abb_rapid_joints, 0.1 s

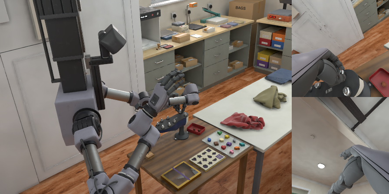R joints 14 71 139 -41 -36 125, 429 -272 720, 91 40 9, 0 -23 97, 96, tips 15 -12 123, 26 105 124, 5 106 125, -16 106 122, -40 102 103. L joints 60 2 28 -31 -109 118, 612 394 191, -1 0 -100, 58 -82 0, 11, tips 15 -33 124, 22 -59 126, 5 -59 125, -11 -40 63, -27 -37 57. Torso joints 470. Base. Camera 178 -1334 1232, 10 88 -46, 99 -15 -7
T_ROB_R: MoveAbsJ [14.0,71.2,138.6,-41.0,-35.6,125.1], vmax, fine, tool0;
T_ROB_R: g_MoveTo 96.0;
T_ROB_R: Set_thumb [15.0,-12.1,123.1];
T_ROB_R: Set_index [25.9,105.5,124.4];
T_ROB_R: Set_middle [5.0,106.4,125.3];
T_ROB_R: Set_ring [-16.1,106.2,121.7];
T_ROB_R: Set_little [-39.7,102.0,103.2];
T_ROB_L: MoveAbsJ [60.4,2.3,28.5,-30.8,-108.7,118.2], vmax, fine, tool0;
T_ROB_L: g_MoveTo 10.6;
T_ROB_L: Set_thumb [14.5,-33.5,124.3];
T_ROB_L: Set_index [21.5,-59.3,125.8];
T_ROB_L: Set_middle [5.0,-58.9,125.1];
T_ROB_L: Set_ring [-11.3,-39.8,63.2];
T_ROB_L: Set_little [-27.0,-37.4,57.5];
Set_torso [470.1];
Set_base [0.0,0.0,0.0];

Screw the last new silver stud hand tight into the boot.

T_ROB_R: MoveAbsJ [13.9,71.3,138.6,-41.1,-35.7,125.3], vmax, fine, tool0;
T_ROB_R: Set_index [25.9,105.4,124.4];
T_ROB_R: Set_ring [-16.1,106.2,121.8];
T_ROB_L: MoveAbsJ [52.2,1.8,44.2,-35.3,-106.8,101.4], vmax, fine, tool0;
T_ROB_L: g_MoveTo 0.0;
T_ROB_L: Set_thumb [15.9,-47.1,120.2];
T_ROB_L: Set_index [20.5,-50.5,123.1];
T_ROB_L: Set_middle [5.0,-54.4,122.9];
T_ROB_L: Set_ring [-11.3,-39.9,61.1];
T_ROB_L: Set_little [-27.0,-37.3,56.2];
